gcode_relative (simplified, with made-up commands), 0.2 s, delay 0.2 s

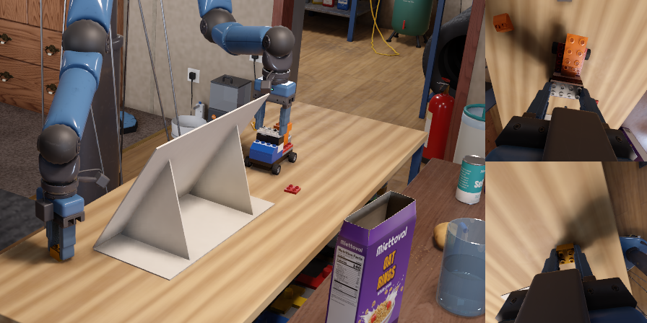R 343 -695 879, 0 0 -100, -96 28 0, 31. L 472 -38 971, 0 0 -100, 100 0 0, 57. Base. Camera 1268 -1771 1687, -41 82 -39, 88 47 7

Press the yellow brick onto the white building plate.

T1 G91 G1 X0.0 Y0.0 Z0.0 A0.0 B0.0 C0.0 S0.2
T2 G91 G1 X-0.9 Y1.5 Z-6.0 A0.0 B0.4 C0.0 S46.9
